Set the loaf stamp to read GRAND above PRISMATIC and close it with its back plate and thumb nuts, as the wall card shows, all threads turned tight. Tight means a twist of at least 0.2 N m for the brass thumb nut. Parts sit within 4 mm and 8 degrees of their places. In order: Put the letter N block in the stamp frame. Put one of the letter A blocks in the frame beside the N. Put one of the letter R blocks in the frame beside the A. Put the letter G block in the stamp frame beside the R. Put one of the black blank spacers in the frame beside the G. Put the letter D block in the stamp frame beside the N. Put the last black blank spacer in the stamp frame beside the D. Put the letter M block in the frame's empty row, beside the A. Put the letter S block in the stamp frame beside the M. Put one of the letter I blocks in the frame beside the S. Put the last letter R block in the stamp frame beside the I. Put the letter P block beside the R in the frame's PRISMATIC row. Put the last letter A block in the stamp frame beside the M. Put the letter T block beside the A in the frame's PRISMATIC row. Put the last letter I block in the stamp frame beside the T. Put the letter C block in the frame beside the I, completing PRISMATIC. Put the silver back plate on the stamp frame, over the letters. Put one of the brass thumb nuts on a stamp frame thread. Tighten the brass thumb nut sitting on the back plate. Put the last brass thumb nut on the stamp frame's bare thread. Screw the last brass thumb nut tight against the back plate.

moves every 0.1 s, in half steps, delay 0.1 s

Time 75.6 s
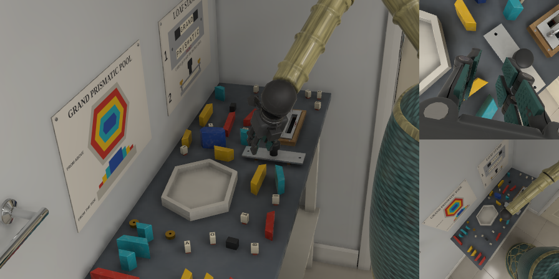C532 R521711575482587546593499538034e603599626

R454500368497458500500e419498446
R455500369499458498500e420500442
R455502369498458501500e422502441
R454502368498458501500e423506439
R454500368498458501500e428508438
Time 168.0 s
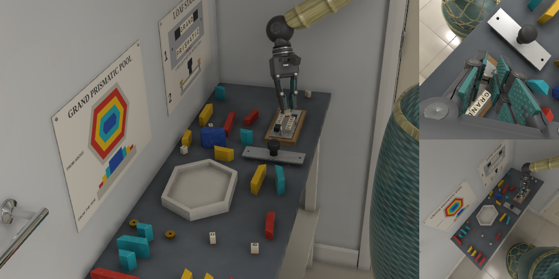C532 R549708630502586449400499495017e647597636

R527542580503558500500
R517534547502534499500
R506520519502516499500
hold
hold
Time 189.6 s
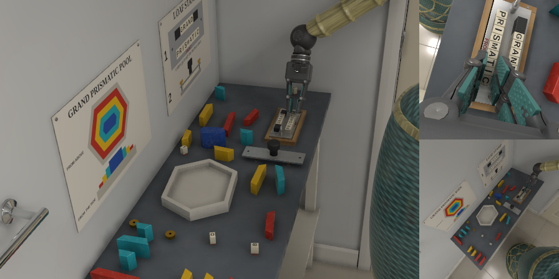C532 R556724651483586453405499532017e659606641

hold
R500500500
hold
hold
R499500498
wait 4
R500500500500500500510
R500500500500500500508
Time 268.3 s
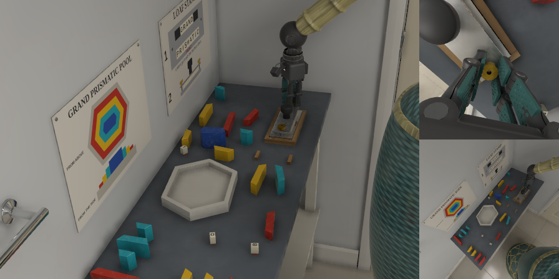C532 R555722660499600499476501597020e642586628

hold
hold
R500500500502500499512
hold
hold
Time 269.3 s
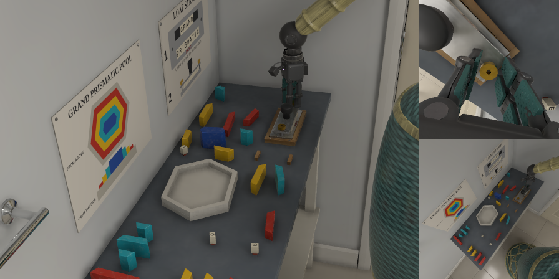C532 R555722660500600500479500598032e641586628

R500500500500396500500e549548542
R500500500500388500500e548552540
R500500500500386500500e544552536
R499498498500388500500e539550533
R499500498500390500500
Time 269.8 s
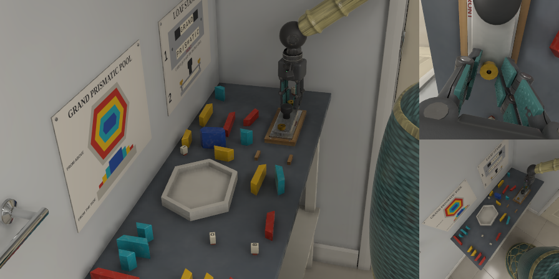C532 R555722661500600500409500540032e654598637

R499500498500390500500e529544525
R499500498499392498500
R500500500499394498500e523540520
R500500500500394500500
R500500500498396501500e522536516
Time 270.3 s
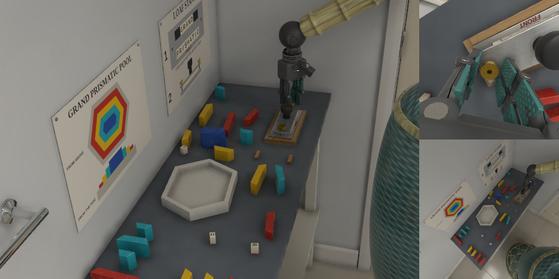C532 R555722661500600499419500442032e661610644

R499500498500396500500
R500500497500396500500e517532514
R499498498500396500500
R500500500500396500500e515530511
R499500498500396500500
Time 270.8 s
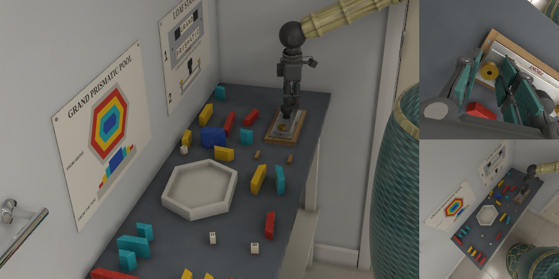C532 R555722661500600499504499400032e666618647

R500500497500396500500e511526509
R499498498498396501500
R500500500498396501500e509524508
R500500500500396500500
R499500498500396500500e507522508
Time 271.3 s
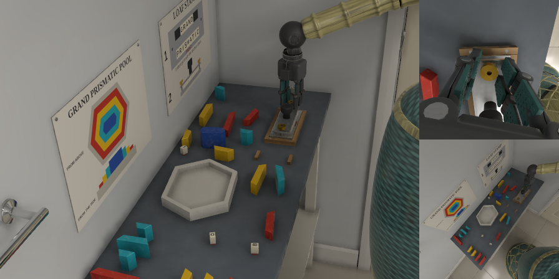C532 R555722661500600499586499449032e668625650

R500500497500396500500
R500500500500396500500e508520506
R499498498500396500500
R499500498500396500500e507518505
R499498498500402500500
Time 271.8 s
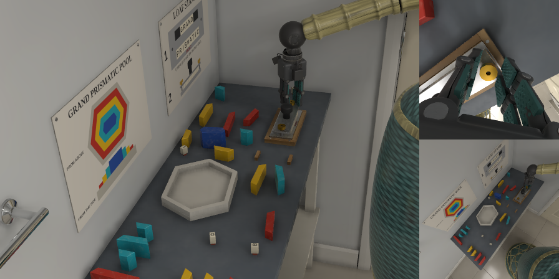C532 R555722661500600499590500544032e670630651

R502500499500422500500
R500500500498446501480
R499500498500474500500
hold
R500498500500500500500
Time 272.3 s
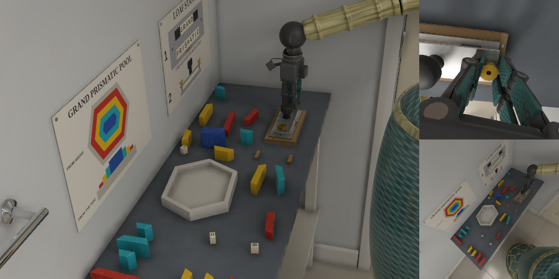C532 R555722660500600499547501588021e671632652

R500498500500508500500e504506502
R500498500500530500500e501502502
R500498500500556500500
R500498500502582499500e495488497
R500498500502598499500
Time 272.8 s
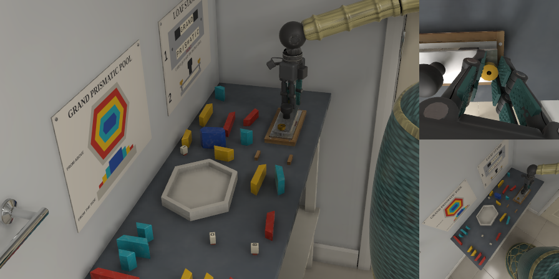C532 R555722660500600499565501576020e671632652

R500498500500602500500
R500498500502602499500e496484495
R500498500502604499500
R500498500500604500500
R500498500502602499500e492480494
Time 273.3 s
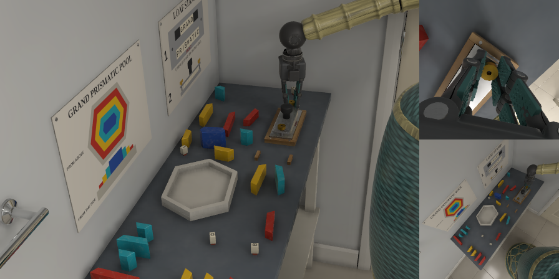C532 R555722660500600499600500491020e670628651

R500498500502602499500
R500498500500604500500e491478492
R500498500502604499500
R500498500502604499500e488476492
R500498500500602500500
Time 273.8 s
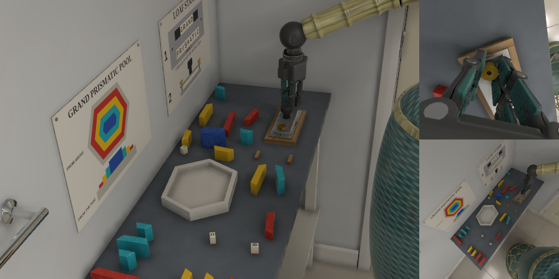C532 R555722660500600499548499412020e667621649

R500498500500602500500e488474489
R500498500502604499500
R500498500500604497500e485472489
R500498500500602500500
R500498500500604500500e481466484
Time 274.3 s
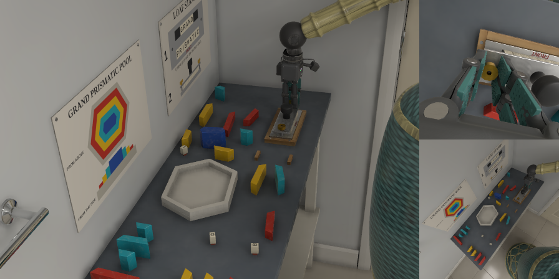C532 R555722660500600499453499411020e664615646

R500498500502606499500e477464483
R500498500502608499500
R500498500500608500500e474460480
R500498500500608500500
R500498500500608500500e468458475
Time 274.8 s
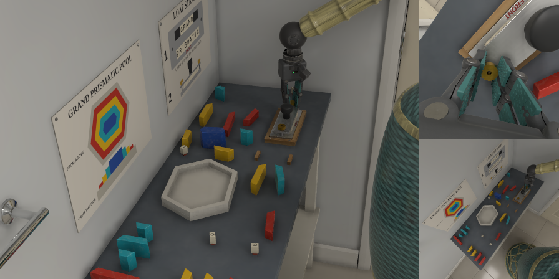C532 R555722660500600499400499492020e658605641

R500498500502608499500
R500498500502608499500e460454469
R500498500500608500500
R500498500500608500500e452452463
R500498500500596497500
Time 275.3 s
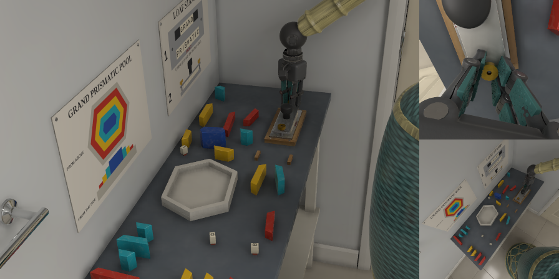C532 R555722660499600499441500581020e649593633

R500498500500574497500
R500498500502548499500
hold
R500498500502504499500
hold
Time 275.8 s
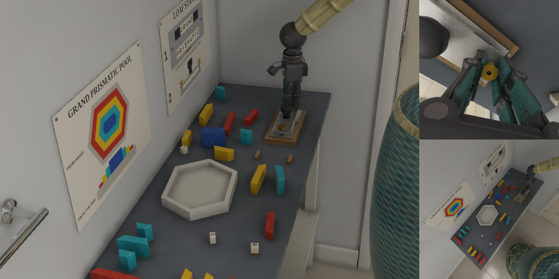C532 R555722660500600499496501600020e639585626

R500498500500500500500
hold
hold
R500498500500500500512
hold
R500498500
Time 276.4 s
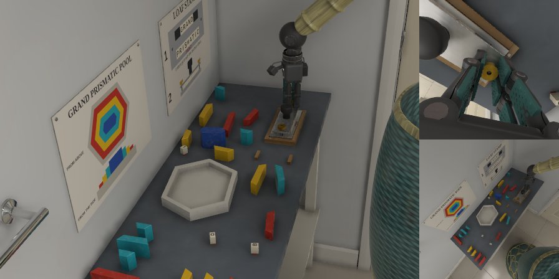C532 R555722660500600499497501600024e639584626

hold
R500500500500488500500
R499500498500466500500
R499500498500438500500
R499500498500412500500e544538533
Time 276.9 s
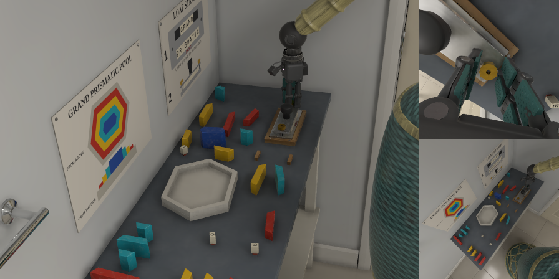C532 R555722661500600499485501599032e640586627

R500500500500398500500
R503500500500392500500e550550539
R500500500500392500500
R499500498500392500500e540548534
R499498498500392500500
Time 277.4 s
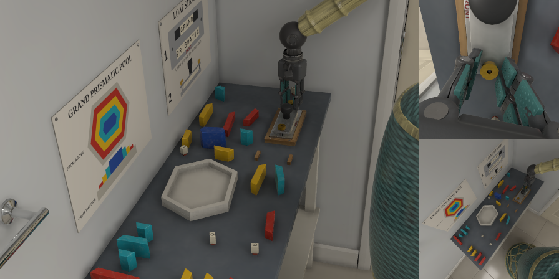C532 R555722661500600499411500546032e652597636

R500500500500392500500e534546526
R499500498500392500500
R500500497500392500500e527542522
R499498498500394500500
R502500499499396498500e520538517
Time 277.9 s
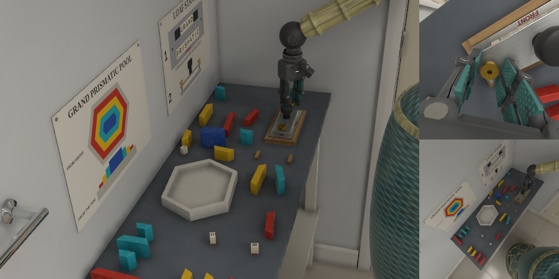C532 R555722661500600500415500448032e661609643

R499500498500396500500
R499500498500398500500e517532514
R500498500500398500500
R499500498500398500500e512528511
R499500498500396500500
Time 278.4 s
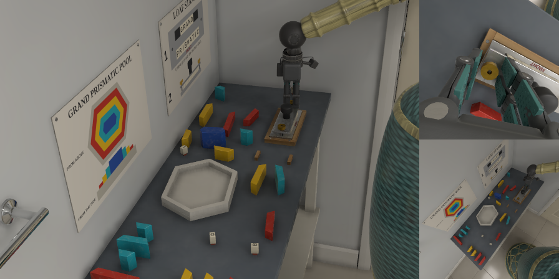C532 R555722661500600499496499400032e665617647

R499500498500396500500e511526509
R500498500500398500500
R502500499500398500500e511524509
R500500497500396500500
R499500498500396500500e508522506
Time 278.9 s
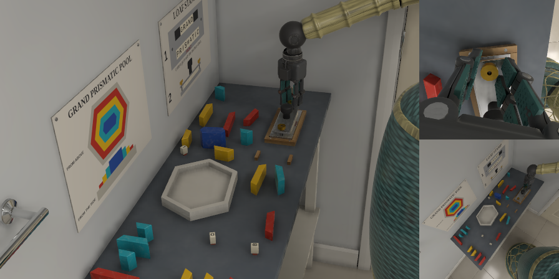C532 R555722661500600499581500441032e668624650

R500500500500398500500
R500500500500398500500e508520506
R499498498500398500500
R499500498500398500500e505518506
R499500498500398500500
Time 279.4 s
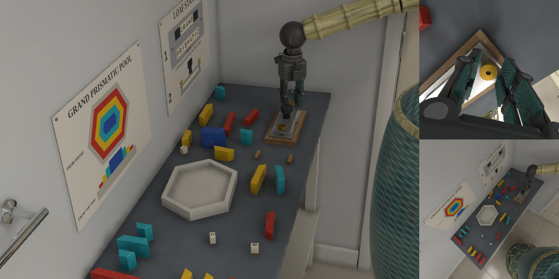C532 R555722661500600499594500534032e670629651

R500498500500412500500e505516503
R502498499499432498480
R500500497500458500500
R499498498500484500500
hold
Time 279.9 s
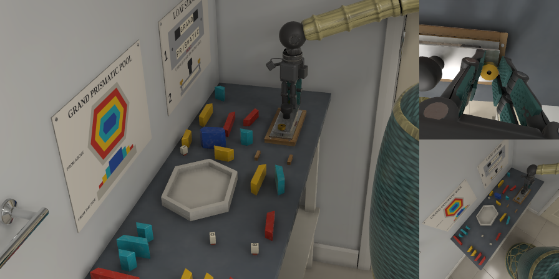C532 R555722660500600499548501588022e671633652

R498498501500502500500
R498498501500518500500
R500498500500540500500
R500498500500566500500e502494499
R500498500500590500500
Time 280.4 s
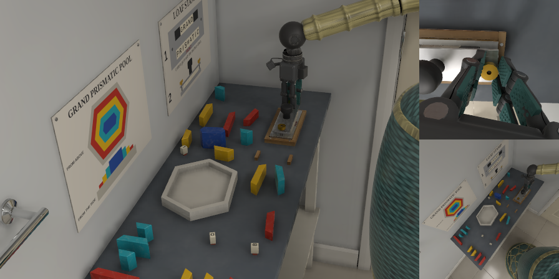C532 R555722660500600499559501581021e671632652

R500498500502602499500e497488497
R500498500502604499500
R500498500502604499500
R500498500502604499500e492480494
R500498500502604499500
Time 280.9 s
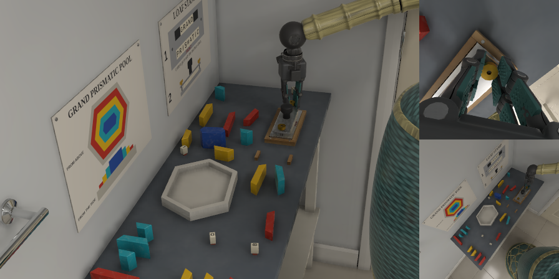C532 R555722660500600499600500503021e670628651

R500498500502602499500
R500498500502602499500e489478494
R498498501502604499500
R498498501500604500500e488476492
R498498501500602500500
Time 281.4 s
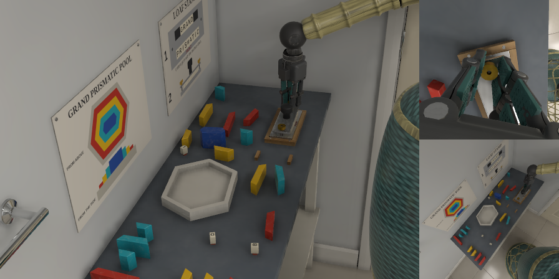C532 R555722660500600499558499418021e668622649

R500498500502602499500e489476491
R500498500502604499500
R500498500500604500500e485472489
R500498500500602500500
R500498500500604500500e483468486
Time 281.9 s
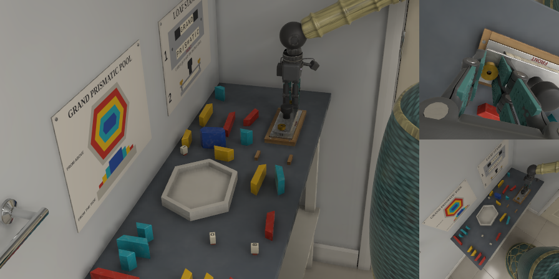C532 R555722660500600499464499407021e665616646

R500498500500606500500
R500498500500606500500e477466483
R498498501500608500500e476466481
R498498501500608500500
R498498501500608500500e469458477
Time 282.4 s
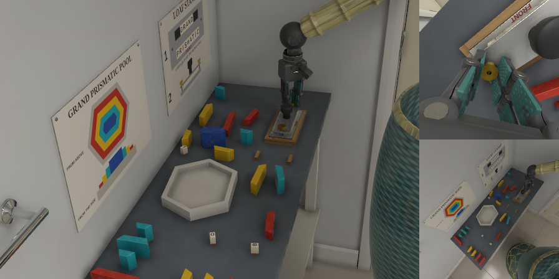C532 R555722660499600499402499480021e659606642

R500498500502608499500
R500498500502608499500e462454472
R500498500499608498500
R500498500499608498500e453452464
R500498500500606497500e449454460
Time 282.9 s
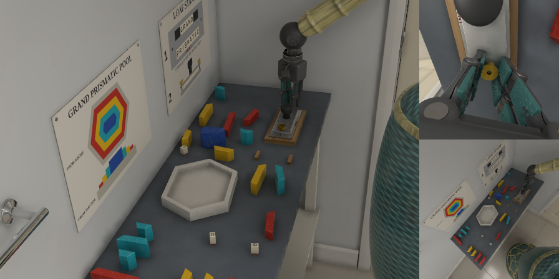C532 R555722660499600499432500573021e650594635

R500498500500588497500
R500498500502564499500
R500498500502536499500e466474476
hold
hold
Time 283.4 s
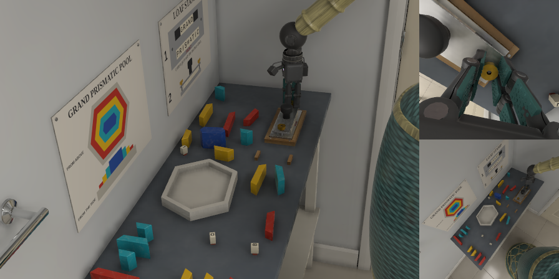C532 R555722660499600499496501600021e639585626

hold
R500498500502500499510
hold
hold
R500498500
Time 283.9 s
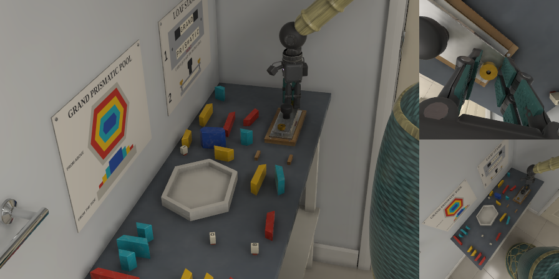C532 R555722660500600499497501600031e638584626

R500498500500490500500
R499500498500468500500
R500500497500440500500e531524523
R502500499500414500500
R500500500500398500500e551546540
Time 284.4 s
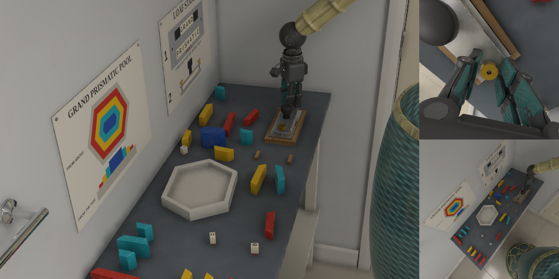C532 R555722660500600500465500593031e642587628

R499500498500394500500
R500500500499392498500e546550537
R500500500499392498500
R500500500500392500500e539548530
R499500498500392500500
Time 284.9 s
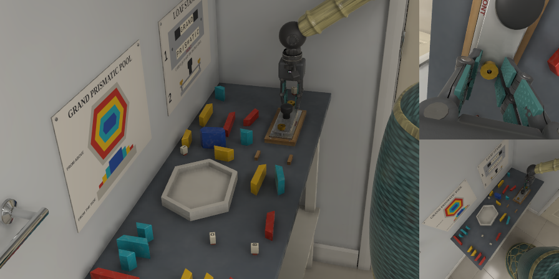C532 R555722661500600499402501519031e654599638

R499500498500392500500e531544523
R499500498500392500500
R502500499500394500500e526540520
R502500499499396498500
R500500500499396498500e519534516
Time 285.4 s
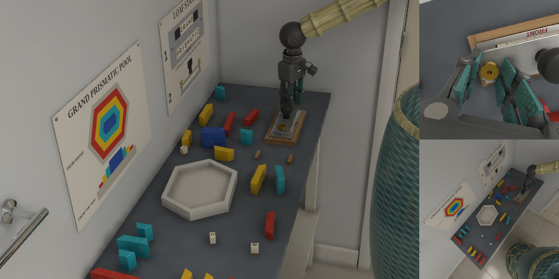C532 R555722661500600500432500426031e662611644

R499500498500398500500
R499498498498398501500e516530512
R499498498498396501500
R500500500500396500500e512528511
R499500498500398500500
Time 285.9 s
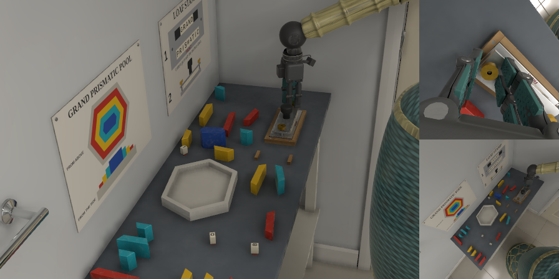C532 R555722661500600499524499403031e666619648

R500500497500398500500e511526509
R500498500500398500500
R500500500500398500500e509522508
R499500498500396500500
R499500498500396500500e508522506
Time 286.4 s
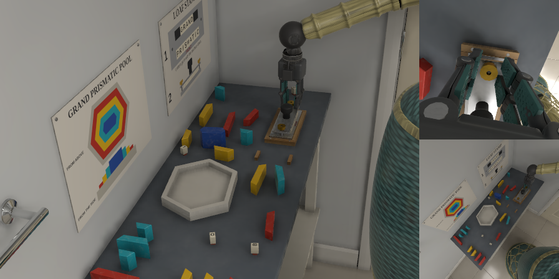C532 R555722661500600499594499465031e668625650

R499498498500398500500
R502500499500398500500
R499500498498396501500e508520506
R499500498500396500500
R500500500500410500500e504516505
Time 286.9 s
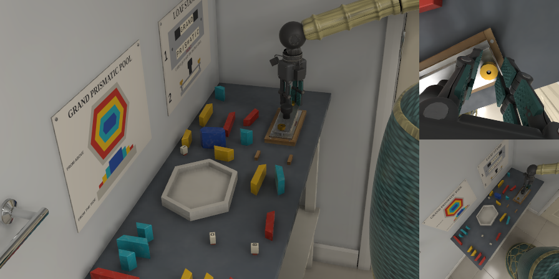C532 R555722660500600499581501559031e670630651

R502498499500432500481
R500498497500458500500
R499498498500482500500
hold
hold
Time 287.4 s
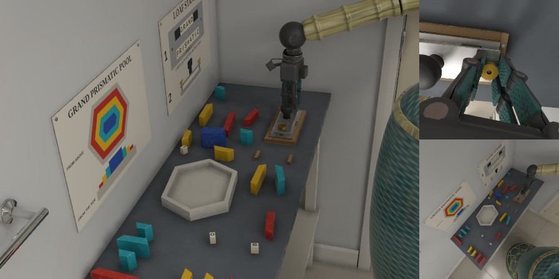C532 R555722660500600499547501588020e671632652

R500500500500516500500
R500500500500538500500
R500500500500564500500e499496498
R500500500500588500500
R500500500500600500500e496486495
